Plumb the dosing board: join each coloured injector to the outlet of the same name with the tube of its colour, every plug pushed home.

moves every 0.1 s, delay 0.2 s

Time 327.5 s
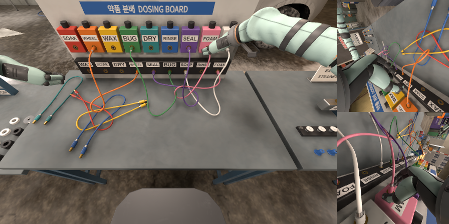C554 R550575381503559581405527484030t514515604i515558594m503558607e606539288 L416566327499560580405473519020t513488604i515452592m504460593e371569242 E500545

L502498498m500495506
Lm500495506
hold
Lm500498502
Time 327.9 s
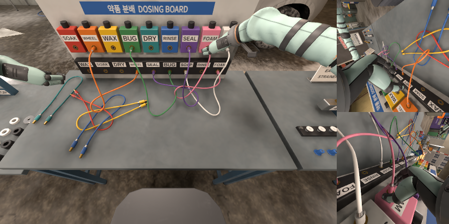C554 R550575381503559581405527484030t514515604i515558594m503558607e606539288 L416566327499560580405473519023t513489604i515452592m504455600e371569241 E500545

hold
R502494495t499489498i500497498m501479478e500494499 L498500504500499500500
R502484490t499487495m502479455 L490503512500497500500
R503475479t499489494 L482506522500492500500
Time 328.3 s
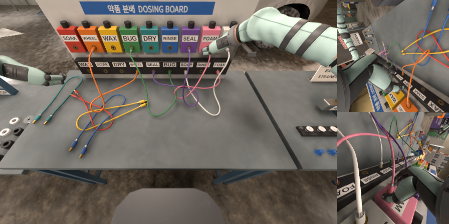C554 R550575381503559581405527484030t514515604i515558594m503557606e606539288 L416566327499560580405473519025t513489604i515452592m504451605e371569241 E500545

R502473465500499500500t499496494 L476509531500487500500
R505477457t500502493m500500495 L472511536500483501500
R512485453499499500500t500505493 L470512537501482501500
R520493454t500505495e526491465 L471516536501481501500
